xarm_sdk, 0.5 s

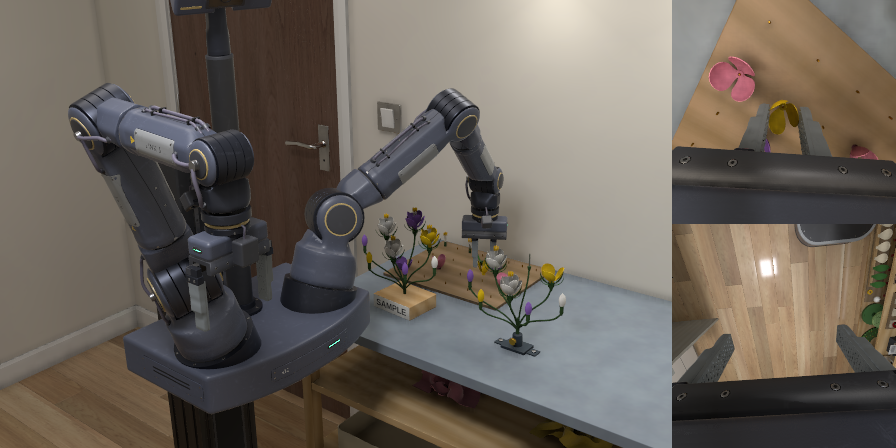R 358 -336 416, 0 0 -100, 0 100 0, 110. L 133 678 67, 0 -1 -100, -86 -51 0, 30. Base. Camera 1239 -1062 973, -63 68 -36, 74 67 -4
right.set_servo_cartesian([358.4, -336.1, 415.9, 180.0, -0.1, 179.9])
right.set_gripper_position(850)
left.set_servo_cartesian([132.9, 677.9, 66.9, 179.7, -0.2, -59.6])
left.set_gripper_position(233)
base.move(0.0, 0.0, 0.0)

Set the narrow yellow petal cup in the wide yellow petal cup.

right.set_servo_cartesian([358.6, -336.8, 415.6, 179.9, 0.0, 179.9])
left.set_servo_cartesian([217.1, 635.5, 135.3, 179.8, -0.1, -59.6])
left.set_gripper_position(194)
base.move(0.1, -0.2, 0.0)
